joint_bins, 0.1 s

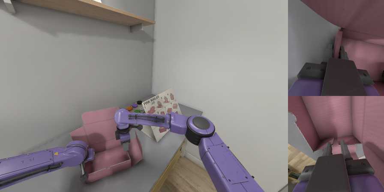R joints 102 19 80 81 -45 -104 2, 538 -35 885, 0 1 -100, 100 2 0, 31. L joints 122 39 47 112 -87 -63 96, 554 173 830, 45 3 -89, 6 -100 0, 25. Torso joints 640. Base. Camera 137 -27 1389, 87 -26 -42, -29 -96 0

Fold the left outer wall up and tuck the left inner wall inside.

128 128 128 127 128 128 128 84 127 127 127 127 127 129 128 66 128 128 128 128
